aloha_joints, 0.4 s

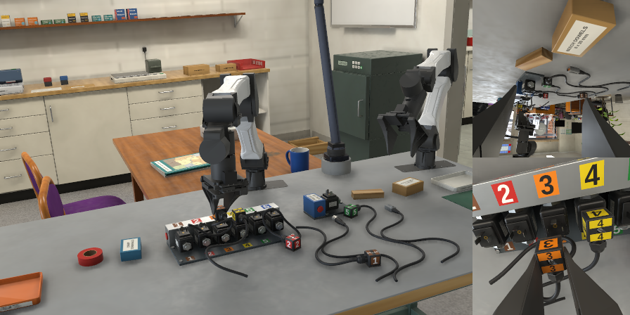R joints -21 40 54 81 90 -32, 443 -476 100, 7 -3 -100, -19 98 -4, 27. L joints 47 -41 142 34 84 -14, 218 119 114, 41 -59 -70, 87 48 10, 75. Camera 1514 -615 551, -94 17 -29, 19 98 -6
[0.826, -0.724, 2.481, 0.595, 1.472, -0.242, 1.00, -0.374, 0.705, 0.948, 1.418, 1.572, -0.562, 0.36]

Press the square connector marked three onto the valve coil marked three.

[0.826, -0.724, 2.481, 0.595, 1.472, -0.242, 1.00, -0.374, 0.696, 0.973, 1.424, 1.576, -0.554, 0.23]
